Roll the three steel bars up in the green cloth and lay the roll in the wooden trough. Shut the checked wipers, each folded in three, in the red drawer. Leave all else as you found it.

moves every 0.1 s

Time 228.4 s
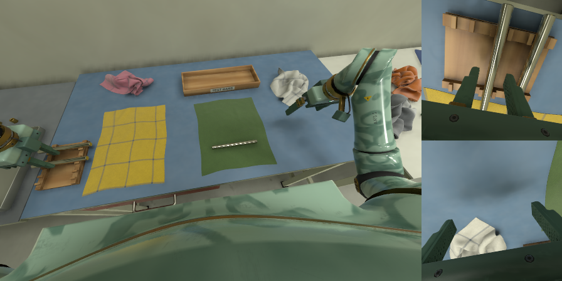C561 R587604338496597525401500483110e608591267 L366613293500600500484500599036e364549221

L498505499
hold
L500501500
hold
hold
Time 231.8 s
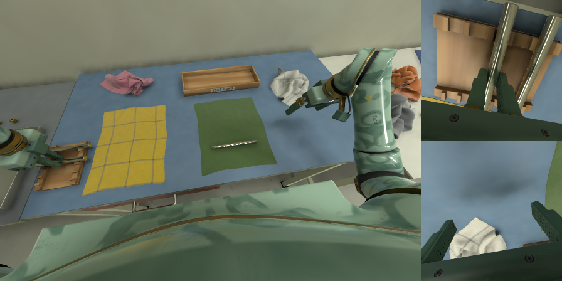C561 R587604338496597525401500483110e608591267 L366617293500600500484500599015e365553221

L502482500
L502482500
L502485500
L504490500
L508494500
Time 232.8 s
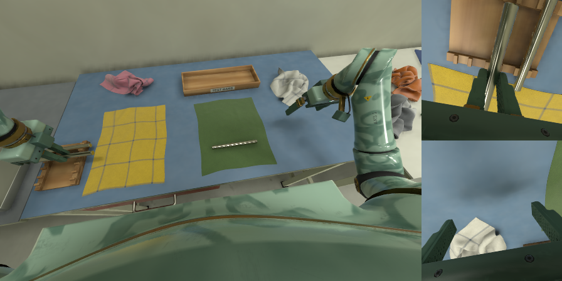C561 R587604338496597525401500483110e608591267 L381608294500600500484500599015e364551223

L538496503
L541497504
L544497504
L547497504
L548497504
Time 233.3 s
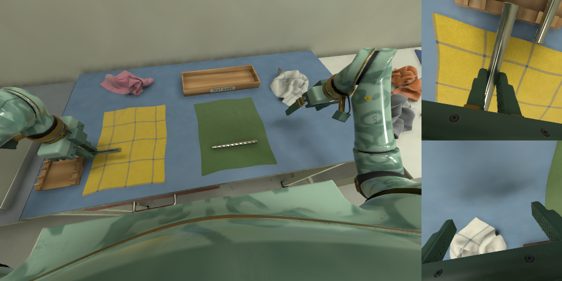C561 R587604338496597525401500483110e608591267 L402608296500600500484500599015e367560233

L549498504e514520530
L549498504e516519532
L548498503e517514535
L548498503e518511536
L546498504e520508536
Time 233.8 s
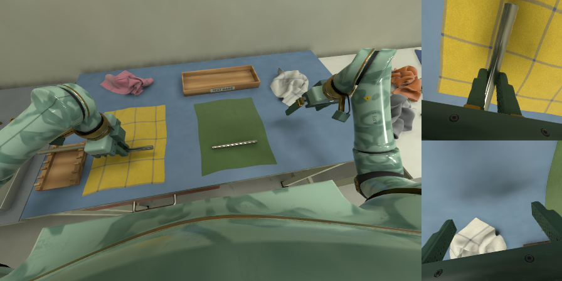C561 R587604338496597525401500483110e608591267 L431607299500600500484500599015e376569252

L545498504e522506535
L543498503e524505534
L542499502
L544500503
L547500503
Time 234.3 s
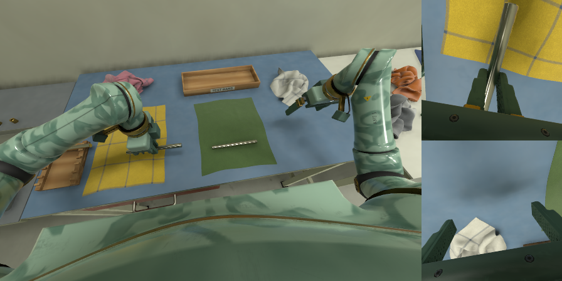C561 R587604338496597525401500483110e608591267 L456608301500600500484500599015e390572271

L550500503e539505531
L552501504
L553502504
L554503503e548504522
L553503503e549506517
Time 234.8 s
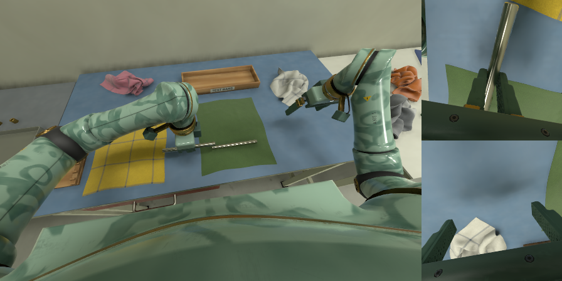C561 R587604338496597525401500483110e608591267 L485609303499600499484500599015e414573287

L552504503e549506512
L550504504e548505508
L548504503e546504504
L543505502e542505500
L539505502e538505497
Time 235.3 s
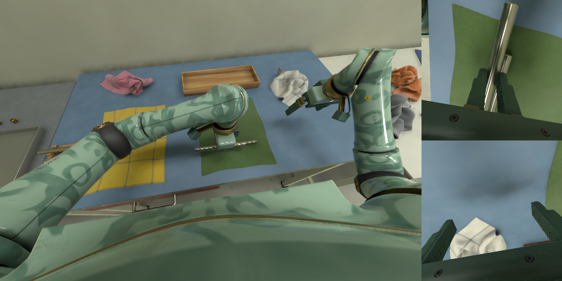C561 R587604338496597525401500483110e608591267 L510612305499600499484500599015e440576291

L533505502e533504495
L528505502e528504494
L520505501
L513505501
L507506501
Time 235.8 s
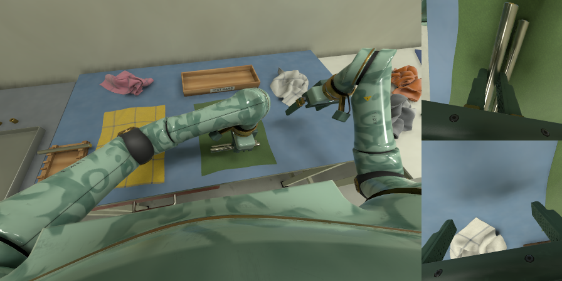C561 R587604338496597525401500483110e608591267 L523616306500600500484500599015e454577288

L504507500
L502507500
L502508499
L501509500
L501509500
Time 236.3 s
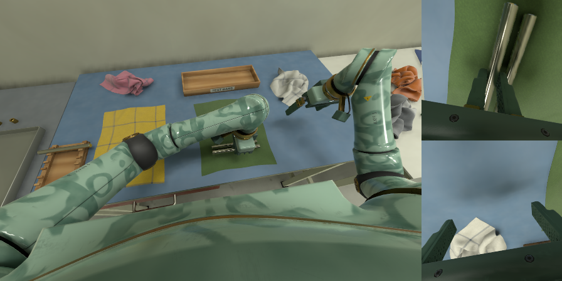C561 R587604338496597525401500483110e608591267 L524621306500600499484501599015e456580286

L501508499
L501507499
L500504500
L500502500
hold
